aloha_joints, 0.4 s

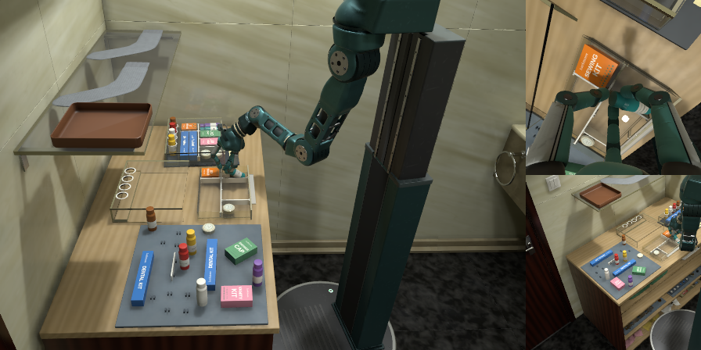R joints 65 13 84 46 -68 118, 358 -360 71, 23 -4 -97, -96 17 -23, 22, tips 0 -16 150, 18 11 152, -18 10 152. Torso joints 752. Base. Camera 592 1033 1014, -22 -79 -57, -97 24 4
[1.138, 0.222, 1.475, 0.797, -1.183, 2.061, 0.15, 0.000, -0.016, 0.150, 0.018, 0.011, 0.152, -0.018, 0.010, 0.152, 0.752, 0.000, 0.000, 0.000]

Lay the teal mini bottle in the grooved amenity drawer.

[1.131, 0.228, 1.397, 0.820, -1.126, 2.007, 0.05, 0.000, -0.016, 0.149, 0.011, 0.006, 0.148, -0.010, 0.006, 0.149, 0.752, 0.000, 0.000, 0.000]
